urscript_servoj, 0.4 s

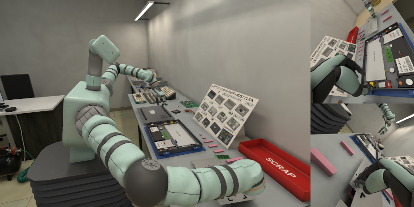R joints 50 83 -50 82 164 -84 -72, 484 -364 42, 4 20 -98, 0 98 20, 0, tips 14 36 103, 18 44 105, 3 43 105. L joints 107 100 -95 124 125 -49 -4, 454 249 162, 1 0 -100, -57 82 0, 16, tips 13 -19 104, 13 -59 105, 5 -37 63. Torso joints 177. Base. Camera 169 -792 534, 22 92 -32, 97 -24 -3
servoj([0.8777, 1.4567, -0.8738, 1.4351, 2.8686, -1.4611, -1.2527]) # right
rq_move(255) # right
set_thumb([0.014, 0.036, 0.103]) # right
set_index([0.018, 0.044, 0.105]) # right
set_middle([0.003, 0.043, 0.105]) # right
servoj([1.8637, 1.7418, -1.6534, 2.1668, 2.1820, -0.8494, -0.0648]) # left
rq_move(206) # left
set_thumb([0.013, -0.019, 0.104]) # left
set_index([0.013, -0.059, 0.105]) # left
set_middle([0.005, -0.037, 0.063]) # left
set_torso([0.177])
set_base([0.000, 0.000, 0.0000])

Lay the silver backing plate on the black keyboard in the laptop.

servoj([0.7171, 1.3845, -0.6240, 1.3997, 2.8564, -1.5530, -1.2037]) # right
set_thumb([0.021, 0.076, 0.071]) # right
set_index([0.015, 0.012, 0.082]) # right
set_middle([0.005, 0.025, 0.093]) # right
servoj([1.8561, 1.7368, -1.6577, 2.1646, 2.1750, -0.8403, -0.0686]) # left
rq_move(204) # left
set_middle([0.005, -0.036, 0.062]) # left
set_torso([0.180])
